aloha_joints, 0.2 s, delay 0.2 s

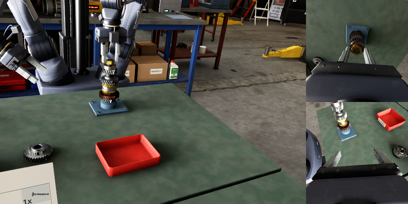R joints 9 11 -19 99 37 73 67, 442 -263 971, 26 72 -64, 94 -34 0, 105. L joints -33 32 5 73 -18 87 41, 452 4 1017, 0 0 -100, -1 100 0, 43. Torso joints 402. Base. Camera 1486 -346 1362, -79 43 -43, 43 90 10
[-0.575, 0.566, 0.085, 1.274, -0.322, 1.525, 0.716, 0.39, 0.155, 0.195, -0.335, 1.726, 0.653, 1.277, 1.172, 0.95, 0.402, 0.000, 0.000, 0.000]

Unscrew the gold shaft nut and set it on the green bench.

[-0.463, 0.580, 0.269, 1.270, -0.411, 1.551, -0.169, 0.39, 0.155, 0.195, -0.335, 1.726, 0.653, 1.277, 1.171, 0.95, 0.402, 0.000, 0.000, 0.000]
